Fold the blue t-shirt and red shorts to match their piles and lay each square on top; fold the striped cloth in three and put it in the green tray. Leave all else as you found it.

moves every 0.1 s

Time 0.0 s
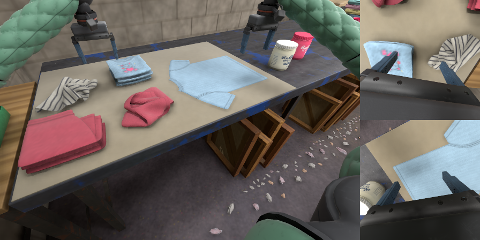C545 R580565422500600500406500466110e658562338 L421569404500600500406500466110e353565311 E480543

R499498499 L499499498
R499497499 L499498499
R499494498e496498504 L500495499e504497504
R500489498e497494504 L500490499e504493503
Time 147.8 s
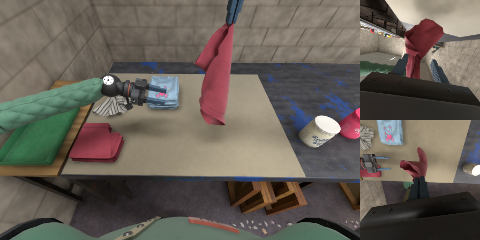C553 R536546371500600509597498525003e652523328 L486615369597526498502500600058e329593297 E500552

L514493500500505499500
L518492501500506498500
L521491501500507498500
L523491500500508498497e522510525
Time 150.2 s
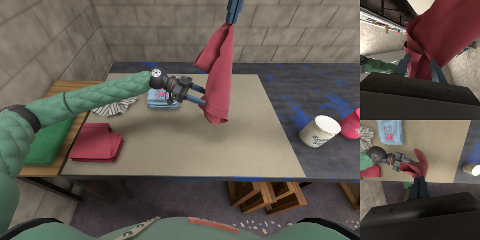C553 R535546370500600509597498525003e651523328 L527612363592517466535500594052e362607328 E500552

L499499498
hold
hold
hold
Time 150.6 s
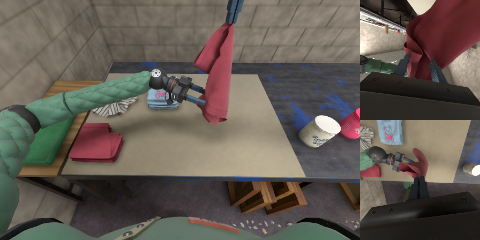C553 R535546370500600509597498525003e651523328 L527613363592517466535500594052e362607328 E500552

hold
hold
hold
hold
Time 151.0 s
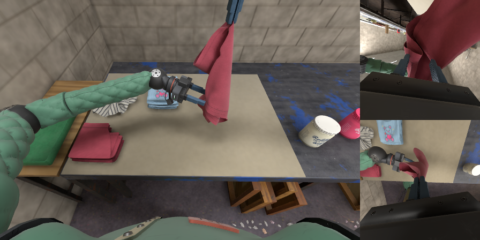C553 R535546370500600509597498525003e651523328 L527613363592517466535500594052e362607328 E500552

hold
hold
hold
hold
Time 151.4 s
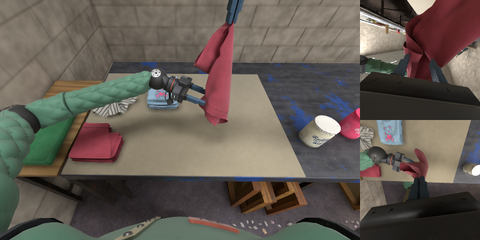C553 R535546370500600509597498525003e651523328 L527613363592517466535500594052e362607328 E500552

hold
hold
hold
hold
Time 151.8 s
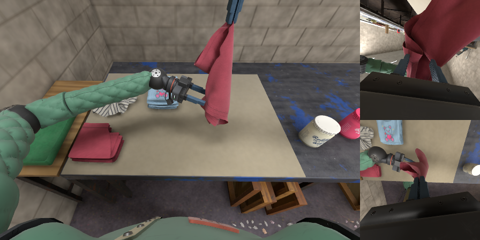C553 R535546370500600509597498525003e651523328 L527613363592517466535500594052e362607328 E500552

hold
hold
hold
hold
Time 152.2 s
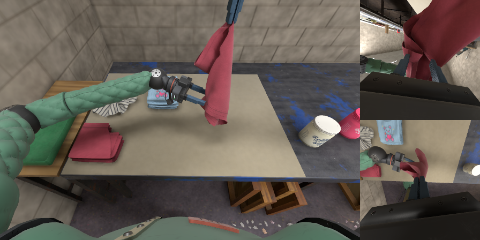C553 R535546370500600509597498525003e651523328 L527613363592517466535500594052e362607328 E500552

hold
hold
hold
hold
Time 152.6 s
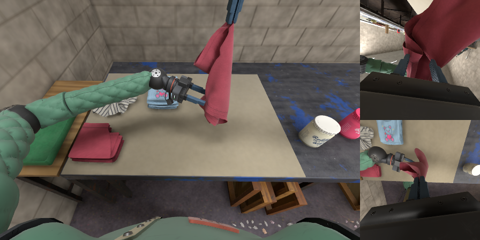C553 R535546370500600509597498525003e651523328 L527613363592517466535500594052e362607328 E500552

hold
hold
hold
hold
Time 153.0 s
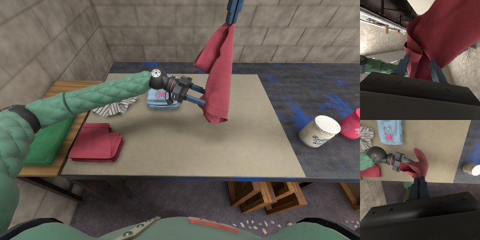C553 R535546370500600509597498525003e651523328 L527613363592517466535500594052e362607328 E500552

hold
hold
hold
hold
hold
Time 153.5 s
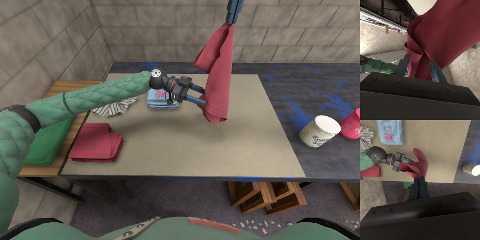C553 R535546370500600509597498525003e651523328 L527613363592517466535500594052e362607328 E500552

hold
hold
hold
hold
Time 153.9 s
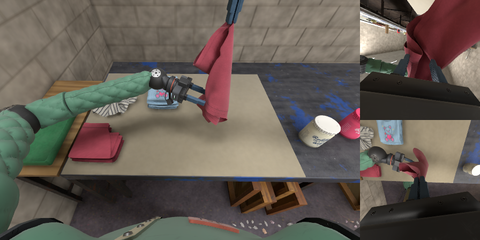C553 R535546370500600509597498525003e651523328 L527613363592517466535500594052e362607328 E500552

hold
hold
hold
hold
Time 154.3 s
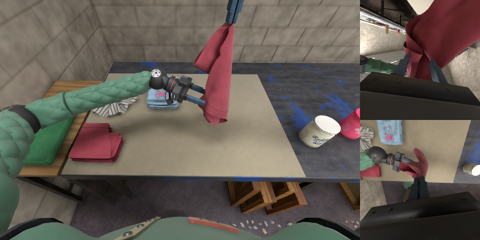C553 R535546370500600509597498525003e651523328 L527613363592517466535500594052e362607328 E500552

hold
hold
hold
L499498499500502500500
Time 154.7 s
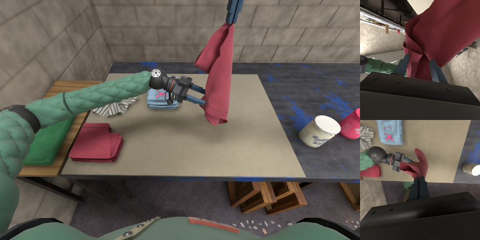C553 R535546370500600509597498525003e651523328 L527613363592517466535500594052e362607328 E500552

L499498498500505500500
L499499498500507500500
L499499497500509500500
L498499497500511500500
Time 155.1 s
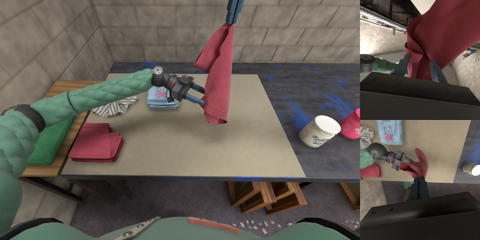C553 R535546370500600509597498525003e651523328 L526612362588517455545500589052e365608329 E500552

L498498497500512500497e516501511
L499498497500512500500
L499498497500513500500
L498499496500513500500
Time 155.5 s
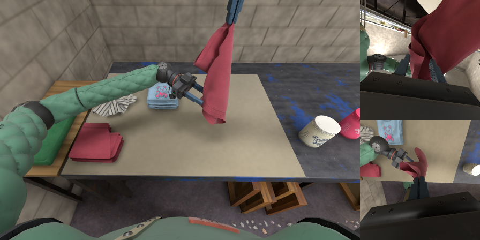C553 R535546370500600509597498525003e651523328 L526612362579517441560500580049e371608333 E500552

L498499497500513500500
L498499497500511500500e518498512
L499498497500510500500
L499498498500508500500
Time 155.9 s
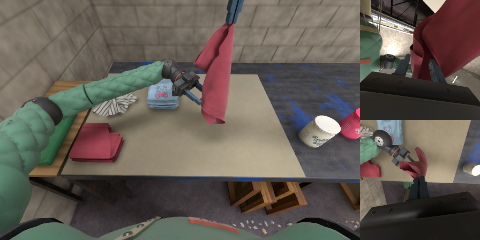C553 R535546370500600509597498525003e651523328 L525612361569517429572500570049e377607337 E500552

L499499497501506500500
L499499498501504500500
hold
L499499499
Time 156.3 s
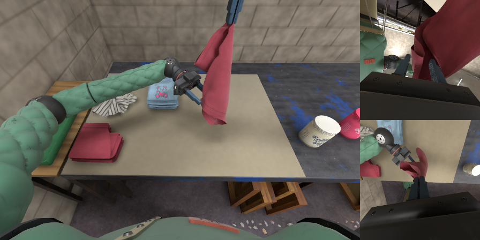C553 R535546370500600509597498525003e651523328 L525612361565518426575500566049e379607339 E500552

hold
hold
hold
hold
hold
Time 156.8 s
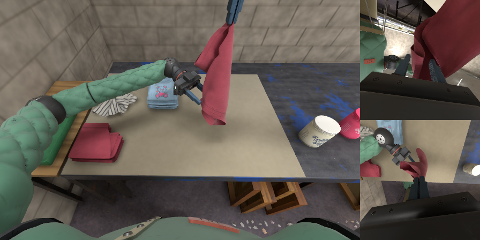C553 R535546370500600509597498525003e651523328 L525612361565518426575500566049e379607339 E500552

hold
hold
hold
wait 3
L499499498500500500485
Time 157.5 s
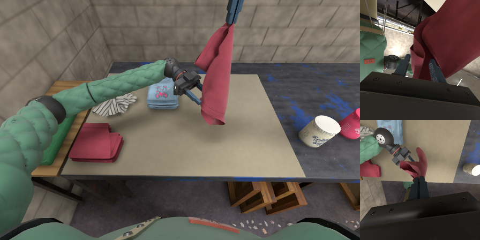C553 R535546370500600509597498525003e651523328 L525612361565518426575500566049e379607339 E500552

L499499497
L499499496500500500471
L499499496
L499499497500500500490
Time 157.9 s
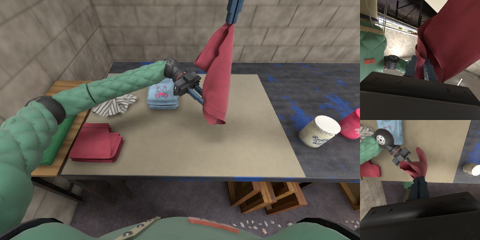C553 R535546370500600509597498525003e651523328 L525613360565518426575500566020e379607339 E500552

L498499497500500500490
L499499497500500500495
L499499498500500500495
hold
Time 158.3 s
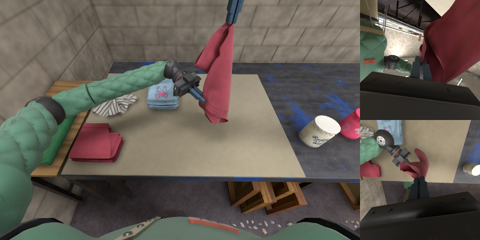C553 R535546370500600509597498525003e651523328 L525613359565517426575500566004e379607338 E500552

hold
hold
hold
hold
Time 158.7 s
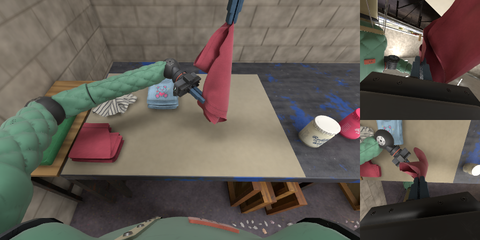C553 R535546370500600509597498525003e651523328 L525613359565517426575500566004e379607338 E500552

R502498499500503500500 L498497500501498501500
R505498499499505500500 L498495502502496502500
R507498499499507500500 L497493503503495503500
R508499499500507500500 L497493502503495504500
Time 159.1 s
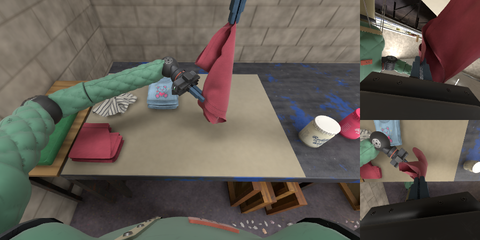C553 R538546370500600508598498519003e652523326 L525612360568521429572501569004e377605338 E500552

R510499499500508500500 L497492504503495504500e494487503
R511498499500509501500 L497491505504494504500e494484504
R512498500499511501500 L497490506504493505500
R513499500499511501500 L497490506504493506500
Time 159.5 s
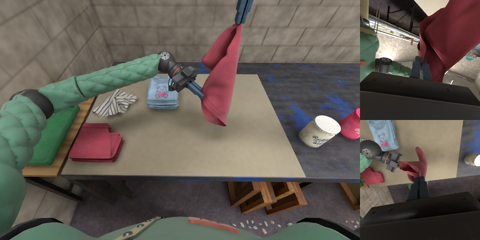C553 R542546371500600508600499506003e656524323 L524608362572529437566502575004e372598339 E500552

R514499501499512500500 L497489506505492506500
R515499501500512500500 L497488506505492506500
R516499501500513501500e508503492 L498487508505491507500
R517499502499514501500e509502491 L498486509506491507500
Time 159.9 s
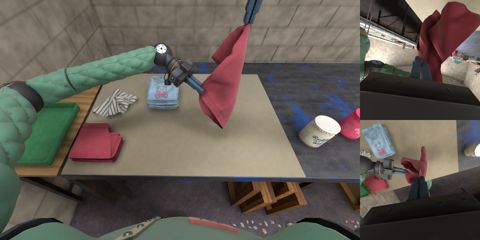C553 R549547372501600507599500489003e660525319 L523604366575539447557502582004e368590339 E500552

R519499503499515501500 L498485509506490507500
R519500503499515501500 L498486508506490508500
R520500503499516501500 L499484509506490509500
R521500503499516500500 L499483510506490510500e499463508
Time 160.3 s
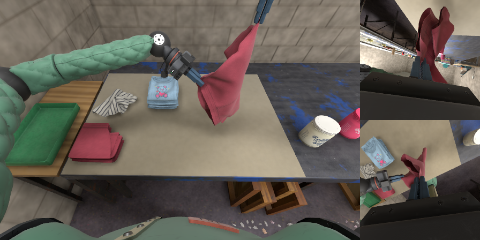C553 R557547374500600505594502467003e664526314 L523599370576552462545501590004e365578341 E500552

R522501505499517500500 L500482511505490511500
R523501506499517500500 L501481511505489513500
R524502508499517500500 L503480511505489513500
R524503508499517500500e507504492 L503479511505490513500
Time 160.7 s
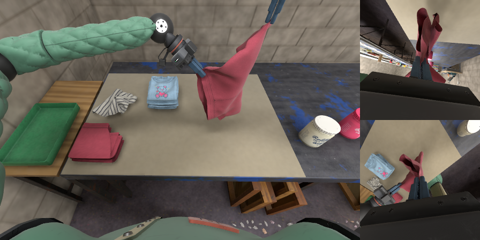C553 R567548377501600503584501446003e669528309 L523592375571567477531500595004e366560345 E500552

R525504509499517501500e506504492 L503479511505490513500
R524503510499517501500e506505493 L503479511505490514500
R523504510499517500500e504506496 L503479511505490513500
R522504509499517500500e503505497 L503480511505490513500
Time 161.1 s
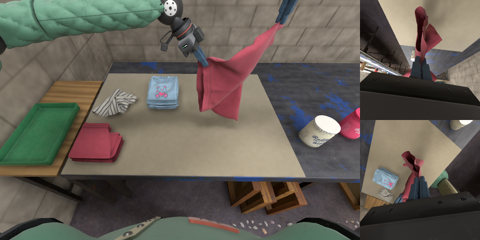C553 R577550381500600501568501427003e672529304 L525584380559580491517499599004e371541348 E500552

R520505508499517500500 L503481510504491513500
R518504507499516501500 L503481509503493512500
R516504507499515501500 L502483508502496512500e527471508
R515504507500515502500 L502484508501497511500e526474507
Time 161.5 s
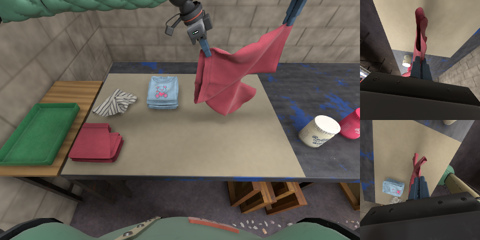C553 R585553385499600499550500413003e674531301 L526577384545589500508496600004e380526351 E500552

R515504507500515502500 L502483508500498511500
R515504505500515502500 L502485507499498510500
R513504505499514501500 L501485506499498510500
R511505505499513501500 L501487506500498510500
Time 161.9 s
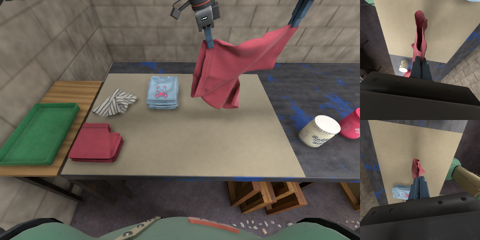C553 R592556388496600499531501405003e676533298 L528572388531595500505498600004e389517352 E500552

R510505505500512502500 L501487506500498509500
R510505504500511502500 L501489505500498508500
R509504503500511501500e501502499 L501488504500498508500
R508503503500510501500e500500500 L501489504500499507500
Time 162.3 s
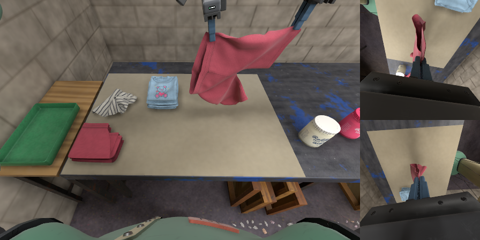C553 R596559390494600499514500401003e678534295 L529567391519598500502499600004e397510353 E500552

R506502503500509501500 L501490503500499506500
R505503503500508501500 L500491503500499506500
R504503502500507501500 L500492502500499505500e518492503
R504502501500506501500 L500494502500499504500
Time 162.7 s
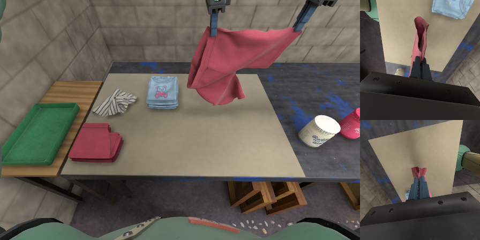C553 R599560392492600500503500400003e678535294 L529564392511599500501500600004e402505353 E500552

R502500500500504500500 L500494501
L499497499500500501500
hold
hold
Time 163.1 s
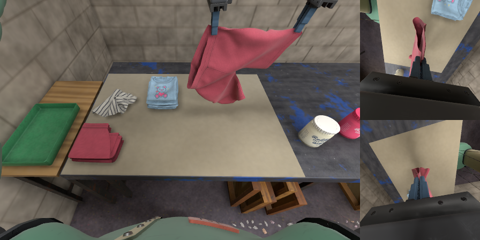C553 R600561392492600500499500400003e678535294 L529563393509600500501500600004e404504353 E500552

hold
hold
R498498498 L498499498
hold
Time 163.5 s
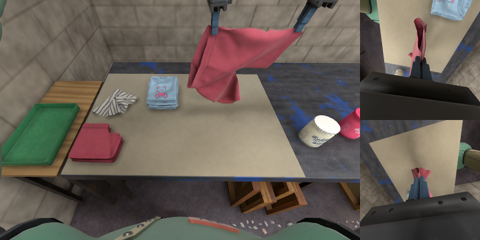C553 R600561392492600500499500400003e679535293 L529564393509600500501500600004e404504353 E500552

R497498498
hold
hold
hold
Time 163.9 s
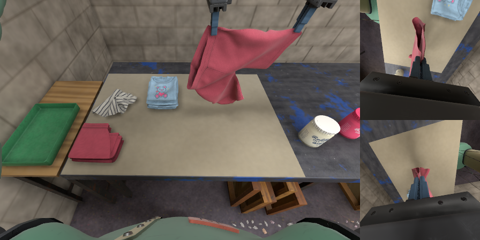C553 R599561392492600500499500400003e679535294 L529564393509600500501500600004e404504353 E500552

hold
hold
hold
hold
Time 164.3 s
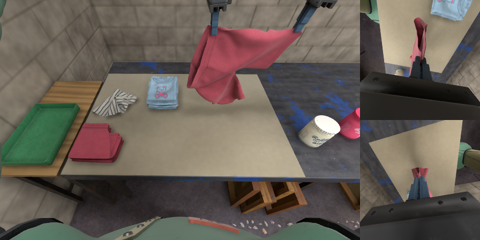C553 R599561392492600500499500400003e679535294 L529564393509600500501500600004e404504353 E500552

hold
hold
hold
hold
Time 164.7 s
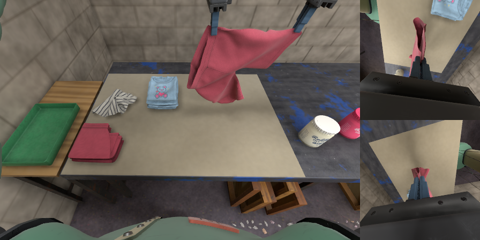C553 R599561392492600500499500400003e679535294 L529564393509600500501500600004e404504353 E500552

hold
hold
hold
hold
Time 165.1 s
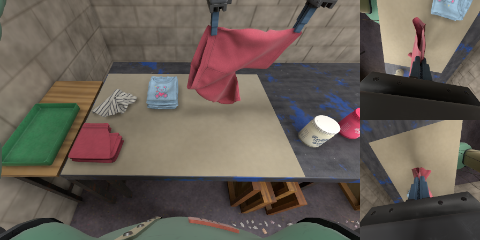C553 R599561392492600500499500400003e679535294 L529564393509600500501500600004e404504353 E500552

hold
hold
hold
hold
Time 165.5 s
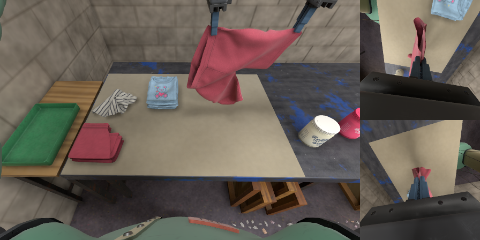C553 R599561392492600500499500400003e679535294 L529564393509600500501500600004e404504353 E500552

hold
hold
hold
hold
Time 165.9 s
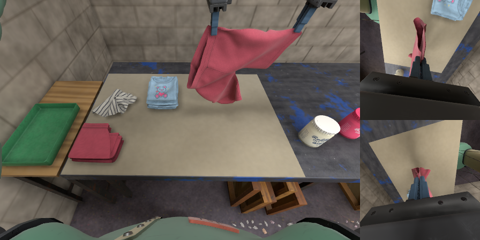C553 R599561392492600500499500400003e679535294 L529564393509600500501500600004e404504353 E500552

hold
hold
hold
hold
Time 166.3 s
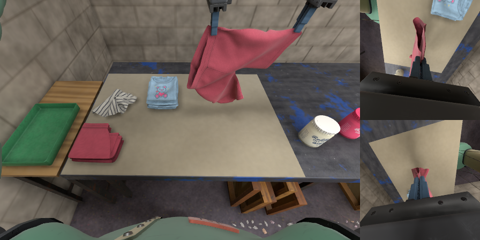C553 R599561392492600500499500400003e679535294 L529564393509600500501500600004e404504353 E500552

hold
hold
hold
hold
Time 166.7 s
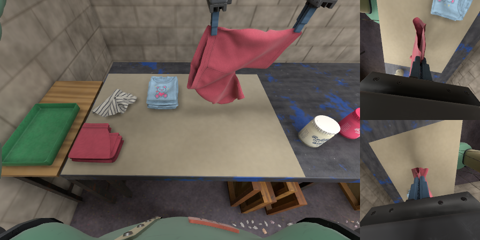C553 R599561392492600500499500400003e679535294 L529564393509600500501500600004e404504353 E500552

hold
hold
hold
hold
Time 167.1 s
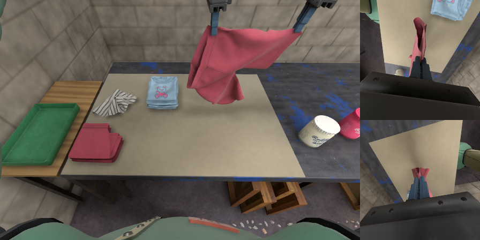C553 R599561392492600500499500400003e679535294 L529564393509600500501500600004e404504353 E500552

hold
hold
hold
hold
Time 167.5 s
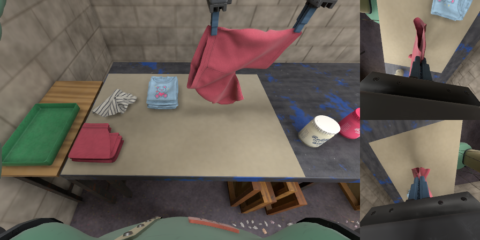C553 R599561392492600500499500400003e679535294 L529564393509600500501500600004e404504353 E500552

hold
hold
hold
hold
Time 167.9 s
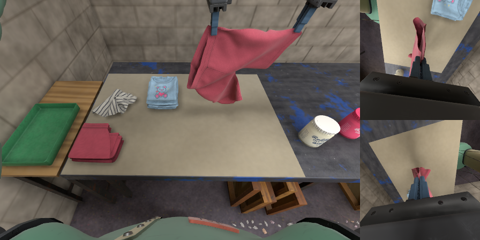C553 R599561392492600500499500400003e679535294 L529564393509600500501500600004e404504353 E500552

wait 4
R500498500 L499497500
R500498502500500501500 L500497502
R501499505 L501496505
R502500508 L501496507500500501500
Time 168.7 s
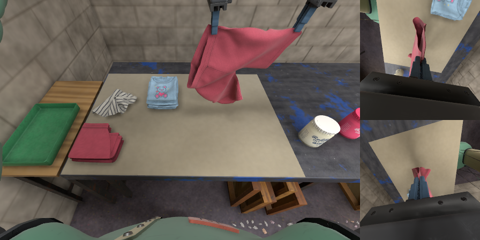C553 R600561393491600500499500400003e678535294 L530563394509600500501500600004e404504354 E500552

R503501510500500501500 L502494510
R503501512 L503494512
R504502514500500502500 L503493515
R504502516 L503493516500500501500e519502505
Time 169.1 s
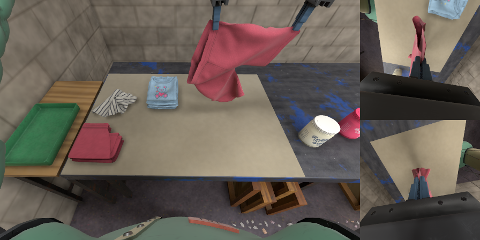C553 R602562399489599500499500400003e677536296 L531561400508600500501500600004e408505355 E500552

R505503518500500502500 L504492518
R506503520501500502500 L506491519501500501500
R507503521501500502500 L506491521501499501500
R507503522501500502500 L506491522
